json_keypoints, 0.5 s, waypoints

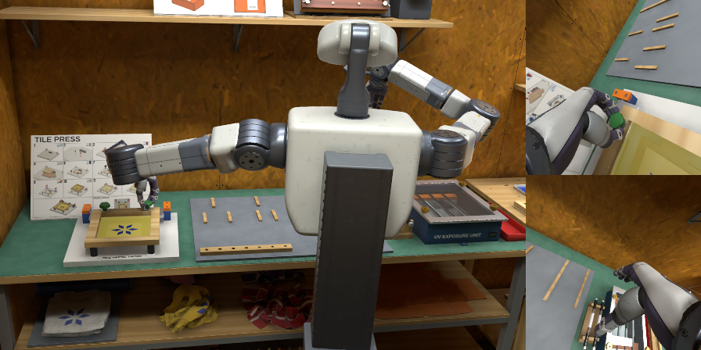R 612 -125 405, 0 0 -100, 100 0 0, 96, tips 15 -12 123, 21 106 124, 4 106 125, -13 107 122, -28 104 102. L 514 600 99, -1 0 -100, -90 43 1, 28, tips 15 -25 124, 23 -69 125, 5 -68 125, -10 -43 56, -22 -42 50. Base. Camera -1191 162 869, 93 3 -36, 4 -100 4
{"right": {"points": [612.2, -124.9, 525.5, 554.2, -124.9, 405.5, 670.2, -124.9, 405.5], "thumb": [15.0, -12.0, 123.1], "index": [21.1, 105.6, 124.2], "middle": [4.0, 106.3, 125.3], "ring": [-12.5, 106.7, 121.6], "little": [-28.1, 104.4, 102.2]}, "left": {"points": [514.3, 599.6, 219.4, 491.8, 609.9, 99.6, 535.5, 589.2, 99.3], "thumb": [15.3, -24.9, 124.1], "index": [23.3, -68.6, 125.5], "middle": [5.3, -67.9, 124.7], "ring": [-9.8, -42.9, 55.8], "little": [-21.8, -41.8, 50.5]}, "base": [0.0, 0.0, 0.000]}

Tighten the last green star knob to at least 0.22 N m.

{"right": {"points": [612.3, -124.7, 525.4, 554.3, -124.7, 405.4, 670.3, -124.7, 405.4]}, "left": {"points": [513.3, 599.3, 218.5, 487.4, 615.7, 98.6, 539.1, 583.8, 98.5], "thumb": [15.3, -17.9, 124.5], "index": [23.6, -76.3, 125.6], "middle": [5.2, -75.3, 125.0], "ring": [-9.8, -41.9, 57.8], "little": [-21.8, -40.8, 52.5]}, "base": [-0.1, 0.2, 0.000]}
